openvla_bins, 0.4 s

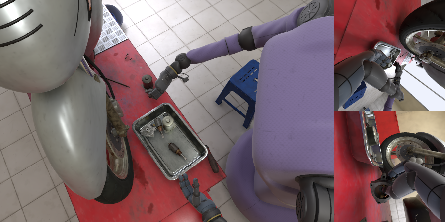R -65 -80 1102, -68 39 62, -29 63 -72, 2, tips 17 29 105, 26 47 106, 7 47 106. L 77 239 823, -28 -96 2, 35 -12 -93, 81, tips 17 8 105, 26 -89 106, 7 -89 106. Camera 1386, -5 -42 -91

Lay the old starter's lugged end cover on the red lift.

131 136 142 122 131 127 0 128 128 128 128 128 128 128 128 128 128 128 128 128 128 128 251 128 128 128 128 128 128 128 128 128
